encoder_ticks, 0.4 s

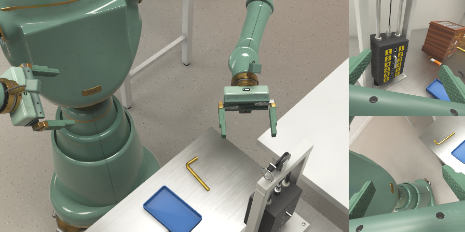R joints 86 42 -42 104 -91 111 -42, 407 -112 377, -20 74 -64, 94 -5 -35, 110. L joints 36 76 -45 122 -9 -20 -90, 550 288 208, 91 -40 -13, -41 -91 -5, 110. Torso joints 327. Camera 1137 -164 1230, -55 24 -80, 40 92 0
3029,2529,1569,3231,1012,3309,1568,110,2461,2917,1538,3438,1946,1818,1023,110,327

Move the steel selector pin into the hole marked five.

3033,2528,1570,3230,1013,3311,1569,110,2479,2705,1505,3426,2027,1429,1020,110,325
